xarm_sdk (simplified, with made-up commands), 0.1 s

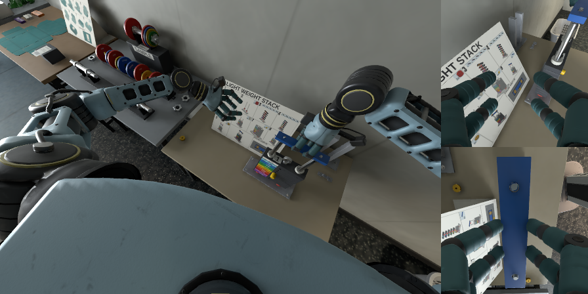R 399 -150 365, -2 0 -100, -97 25 2, 23, tips 19 -19 129, 19 20 130, -19 20 130, -19 -19 130. L 492 98 338, 22 -83 -51, -97 -26 0, 42, tips 19 29 131, 19 -29 131, -19 -29 131, -19 29 131. Base. Camera 113 22 783, 42 15 -90, 34 -94 0
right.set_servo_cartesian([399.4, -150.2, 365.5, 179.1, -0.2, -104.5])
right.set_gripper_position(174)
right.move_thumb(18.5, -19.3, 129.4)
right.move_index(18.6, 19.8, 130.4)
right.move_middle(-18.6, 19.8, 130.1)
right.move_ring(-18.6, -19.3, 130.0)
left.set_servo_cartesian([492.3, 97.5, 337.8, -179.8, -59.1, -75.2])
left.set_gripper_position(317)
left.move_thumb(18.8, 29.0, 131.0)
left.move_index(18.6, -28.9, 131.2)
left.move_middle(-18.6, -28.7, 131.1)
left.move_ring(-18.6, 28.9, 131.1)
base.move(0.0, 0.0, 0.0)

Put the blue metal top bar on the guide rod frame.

right.set_servo_cartesian([399.7, -150.2, 353.0, 179.2, -0.1, -104.5])
right.set_gripper_position(60)
right.move_thumb(18.5, 8.4, 115.4)
right.move_index(18.6, -21.7, 103.1)
right.move_middle(-18.6, -21.3, 102.9)
right.move_ring(-18.6, 21.7, 103.0)
left.set_servo_cartesian([492.2, 97.5, 337.9, -179.8, -59.1, -75.2])
left.move_index(18.6, -28.8, 131.2)
left.move_middle(-18.6, -28.8, 131.0)
left.move_ring(-18.6, 29.0, 131.0)
base.move(0.1, 0.0, 0.0)
